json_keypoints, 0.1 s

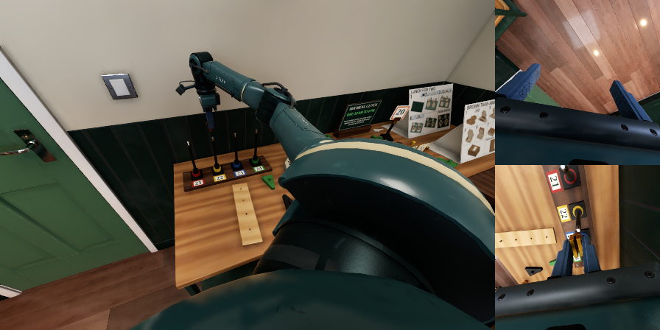R 568 -470 267, 1 1 -100, 83 -55 0, 15. L 291 438 285, 0 0 -100, -12 99 0, 110. Base. Head -53 40. Camera 80 -68 571, 46 -61 -64, -80 -60 0
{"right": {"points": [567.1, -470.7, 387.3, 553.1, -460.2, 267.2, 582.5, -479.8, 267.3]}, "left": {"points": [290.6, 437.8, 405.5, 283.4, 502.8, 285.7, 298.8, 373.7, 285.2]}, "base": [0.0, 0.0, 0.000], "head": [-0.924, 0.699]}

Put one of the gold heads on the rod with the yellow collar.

{"right": {"points": [567.2, -472.5, 374.3, 560.2, -465.5, 254.2, 577.1, -476.9, 254.3]}, "left": {"points": [290.7, 438.0, 405.3, 283.4, 503.0, 285.5, 298.9, 373.9, 285.1]}, "base": [0.1, 0.0, 0.000]}
